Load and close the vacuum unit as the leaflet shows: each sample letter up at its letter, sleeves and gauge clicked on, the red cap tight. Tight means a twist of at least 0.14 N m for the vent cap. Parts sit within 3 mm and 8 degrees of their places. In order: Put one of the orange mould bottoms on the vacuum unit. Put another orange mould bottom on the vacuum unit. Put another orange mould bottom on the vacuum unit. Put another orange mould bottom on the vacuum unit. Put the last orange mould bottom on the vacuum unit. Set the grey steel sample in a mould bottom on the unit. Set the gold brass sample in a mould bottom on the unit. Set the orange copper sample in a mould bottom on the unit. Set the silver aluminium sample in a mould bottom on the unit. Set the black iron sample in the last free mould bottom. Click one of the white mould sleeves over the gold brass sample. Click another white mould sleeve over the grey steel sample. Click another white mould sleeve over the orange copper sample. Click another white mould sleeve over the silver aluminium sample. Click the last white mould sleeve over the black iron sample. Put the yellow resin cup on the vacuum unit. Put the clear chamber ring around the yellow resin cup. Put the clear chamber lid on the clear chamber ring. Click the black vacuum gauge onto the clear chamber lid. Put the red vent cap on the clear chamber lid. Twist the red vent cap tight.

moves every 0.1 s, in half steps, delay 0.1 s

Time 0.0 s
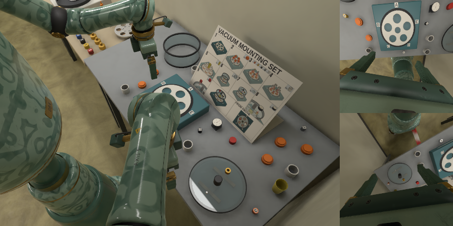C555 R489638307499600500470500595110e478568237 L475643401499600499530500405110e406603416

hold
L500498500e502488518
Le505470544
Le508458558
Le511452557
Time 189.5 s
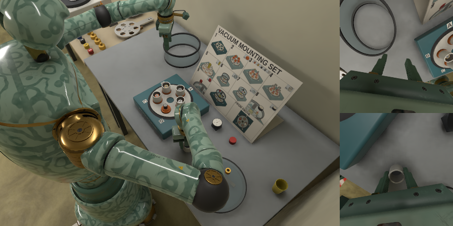C555 R507709356500600500600500507038e515631288 L490676471500600500482500402050e420638480

R486434522500504500500
R473430545498508499500
R464430567498510499500e525466569
R458436580500510500500
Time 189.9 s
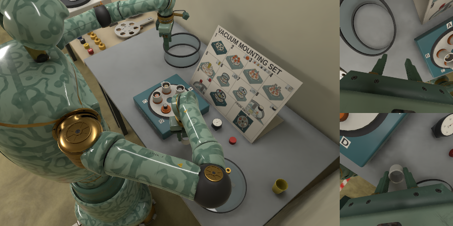C555 R504697360500600500600500504038e516626291 L490675471500600500482500402050e420638480

R454442585500510500500
R452446585502510501500
R450452587502510501500
R452458588502510501500
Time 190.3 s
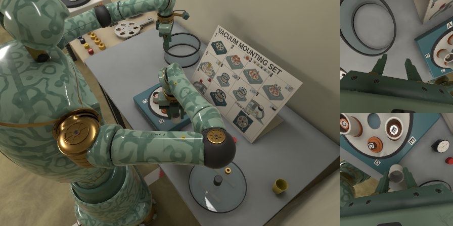C555 R495684378501600499600499497038e520620311 L490676471500600500482500402050e420638480

R456476581500508500500
R463496564500506500500
R479514536502504501500
R492522512
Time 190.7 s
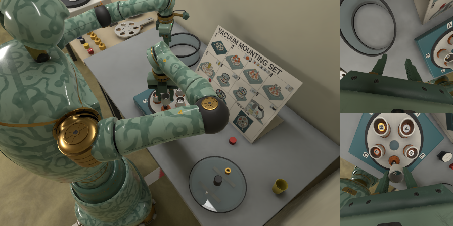C555 R486679394501600499600499490038e519618331 L490676472500600500482500402050e420638480

R498518499
R499510497
hold
hold
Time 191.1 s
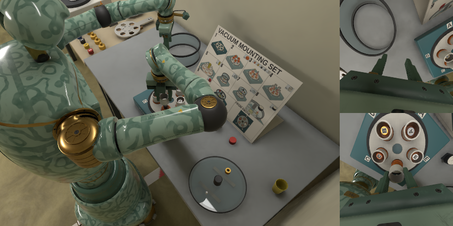C555 R485683396500600500599500490038e519621332 L490676471500600500482500402050e420638480

hold
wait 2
R501514496
R502528494
R501534496
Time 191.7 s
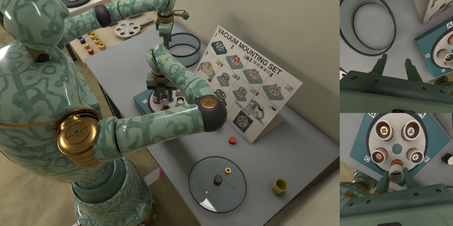C555 R485684396500600500599500490038e519621332 L490676471500600500482500402050e420638480

R499530497
R498524499
R498518499
R498516499
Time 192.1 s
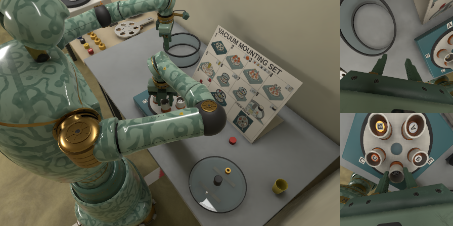C555 R486690395500600500599500490038e519625332 L490676471500600500482500402050e420638480

R501514498
R500514500
R498516499
R498522499
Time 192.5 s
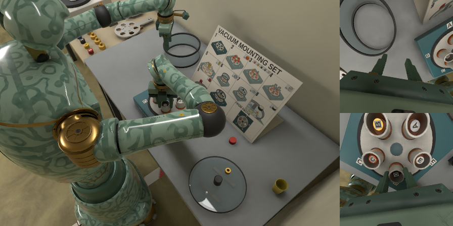C555 R486693395500600500599500490038e519627332 L490675471500600500482500402050e420638480

R498526499
R498526499
hold
R499518497
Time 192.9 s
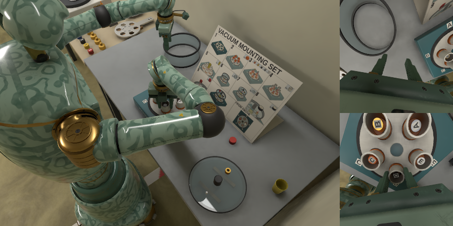C555 R486694395500600500599500490038e519628332 L490676471500600500482500402050e420638480

hold
hold
R499522497
R499524497
R499526497
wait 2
R499512497
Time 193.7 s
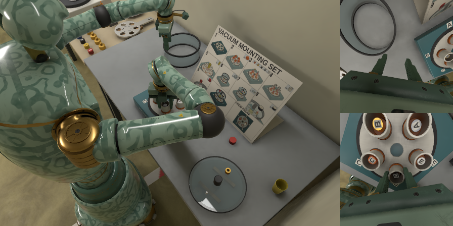C555 R486694395500600500599500490038e519628332 L490675471500600500482500402050e420638480

R499500497
R499494497
R499490497
hold
